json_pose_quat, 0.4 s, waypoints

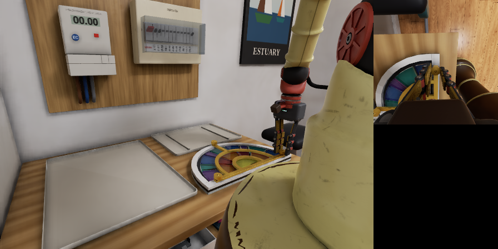R 210 -514 55, -1 0 -100, -95 32 1, 23. Base. Camera 92 251 361, 57 -76 -30, -80 -60 0
{"arm": {"position": [0.210, -0.514, 0.055], "rotation": [0.004, 0.583, -0.812, -0.002], "gripper": 0.023}, "base": [0.000, 0.000, 0.000]}

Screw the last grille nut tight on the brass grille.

{"arm": {"position": [0.209, -0.514, 0.056], "rotation": [0.003, 0.176, -0.984, 0.001], "gripper": 0.017}}
